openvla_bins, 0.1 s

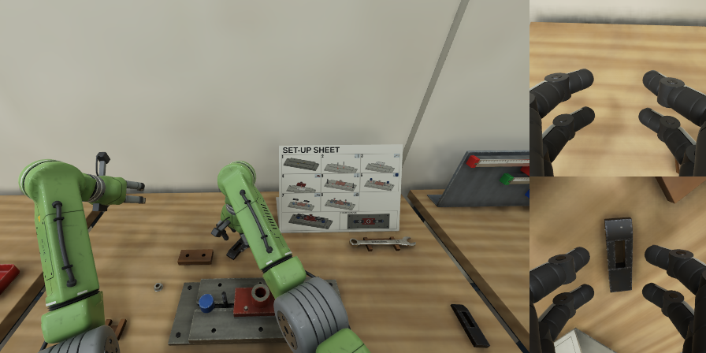R -82 188 726, -8 72 69, -81 -44 38, 44, tips 18 -30 147, 18 30 147, -18 30 147, -18 -30 147. L -385 52 678, -1 16 99, 100 -1 1, 39, tips 18 28 146, 18 -28 146, -18 -28 146, -18 28 146. Base. Camera 644, 0 -81 -58

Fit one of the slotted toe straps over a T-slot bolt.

128 132 138 120 130 125 90 128 128 128 128 128 128 128 128 128 128 128 128 128 128 129 128 128 128 80 128 128 128 128 128 128 128 128 128 128 128 128 128 128 128
